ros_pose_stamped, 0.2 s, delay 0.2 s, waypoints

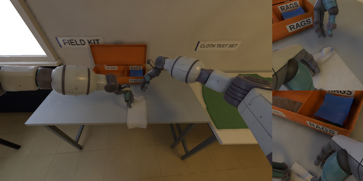R 774 -60 889, -62 37 -69, 78 21 -59, 31, tips 21 32 153, 30 84 155, 6 84 154. L 650 41 855, -35 -30 -89, -94 16 31, 45, tips 22 -25 153, 30 -91 154, 6 -91 155. Base. Head 0 45. Camera 194 0 1449, 71 0 -71, 0 -100 0
right_pose: {position: {x: 0.7741, y: -0.0597, z: 0.8893}, orientation: {x: -0.621, y: -0.677, z: 0.083, w: 0.385}}
right_gripper: {position: 0.0308}
right_thumb: {thumb_x: 0.0213, thumb_y: 0.0324, thumb_z: 0.1530}
right_index: {index_x: 0.0296, index_y: 0.0836, index_z: 0.1547}
right_middle: {middle_x: 0.0058, middle_y: 0.0837, middle_z: 0.1542}
left_pose: {position: {x: 0.6504, y: 0.0414, z: 0.8551}, orientation: {x: 0.648, y: -0.724, z: -0.005, w: 0.235}}
left_gripper: {position: 0.0453}
left_thumb: {thumb_x: 0.0216, thumb_y: -0.0252, thumb_z: 0.1529}
left_index: {index_x: 0.0297, index_y: -0.0908, index_z: 0.1544}
left_middle: {middle_x: 0.0060, middle_y: -0.0910, middle_z: 0.1545}
base: {forward: 0.0000, left: 0.0000, turn_left: 0.000}
head: {pan: 0.001, tilt: 0.786}

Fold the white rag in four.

right_pose: {position: {x: 0.7861, y: -0.0617, z: 0.8953}, orientation: {x: -0.619, y: -0.678, z: 0.087, w: 0.387}}
right_gripper: {position: 0.0316}
right_thumb: {thumb_x: 0.0210, thumb_y: 0.0322, thumb_z: 0.1531}
right_index: {index_x: 0.0296, index_y: 0.0837, index_z: 0.1547}
right_middle: {middle_x: 0.0058, middle_y: 0.0837, middle_z: 0.1543}
left_pose: {position: {x: 0.6500, y: 0.0413, z: 0.8510}, orientation: {x: 0.648, y: -0.721, z: -0.012, w: 0.244}}
left_gripper: {position: 0.0486}
left_thumb: {thumb_x: 0.0214, thumb_y: -0.0258, thumb_z: 0.1530}
left_index: {index_x: 0.0296, index_y: -0.0904, index_z: 0.1544}
left_middle: {middle_x: 0.0050, middle_y: -0.0980, middle_z: 0.1555}
base: {forward: 0.0000, left: -0.0002, turn_left: 0.000}
